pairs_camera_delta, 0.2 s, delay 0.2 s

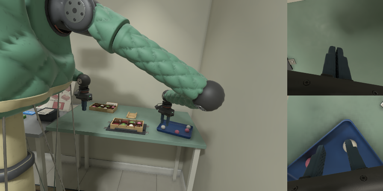R 153 204 1136, -9 96 26, -65 -25 71, 38. L -431 97 1128, -9 96 25, -90 -19 40, 2. Base. Camera 541, 9 -96 -26

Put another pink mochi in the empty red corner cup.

R: position x=+84 y=+17 z=-14 rotation rx=-0.1 ry=+0.0 rz=-0.2 | L: position x=+0 y=+0 z=+0 grip=+4 | base forward=+0 left=+0 turn_left=+0.0
